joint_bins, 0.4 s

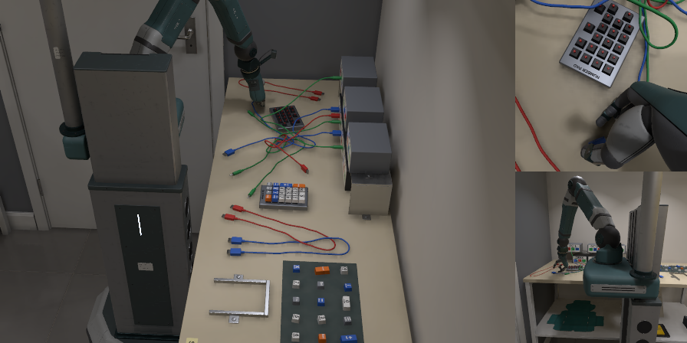R joints 43 35 120 11 137, 431 -333 27, 73 -12 -67, -68 -11 -72, 21, tips 15 21 124, 15 69 125, 7 44 66. Torso joints 665. Base. Camera -1554 -421 1184, 80 4 -60, 5 -100 0

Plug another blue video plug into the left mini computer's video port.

128 121 129 134 128 48 128 130 128 128 128 128 128 127 133 128 128 128 128
